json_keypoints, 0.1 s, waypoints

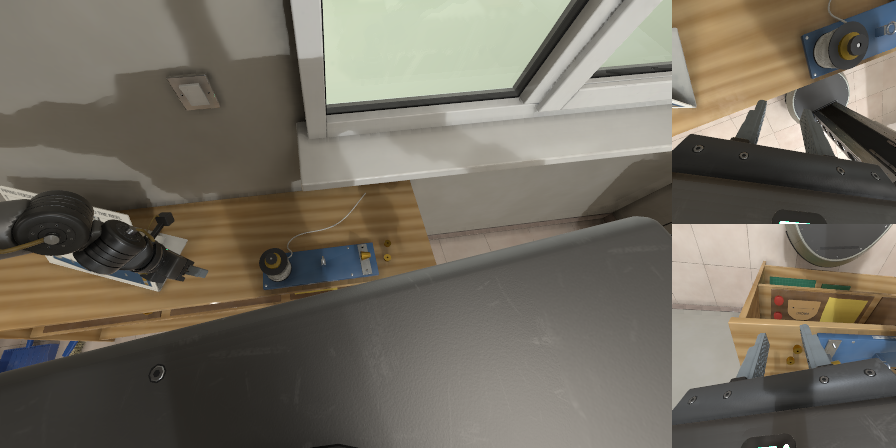R 200 -292 116, 23 3 -97, -20 98 -2, 42. L 369 289 230, 5 -20 -98, -62 -78 12, 46. Base. Camera 110 -15 848, 43 -10 -90, -24 -97 0
{"right": {"points": [172.1, -295.8, 232.2, 206.2, -322.6, 116.1, 193.7, -261.7, 115.0]}, "left": {"points": [363.6, 312.8, 347.8, 349.2, 263.8, 234.3, 389.8, 314.9, 226.1]}, "base": [0.0, 0.0, 0.000]}

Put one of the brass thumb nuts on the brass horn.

{"right": {"points": [190.0, -274.1, 221.1, 221.3, -312.3, 107.4, 227.7, -250.5, 105.4]}, "left": {"points": [364.9, 312.6, 347.5, 350.3, 264.1, 233.9, 391.2, 314.9, 225.9]}, "base": [-0.1, 0.0, 0.000]}
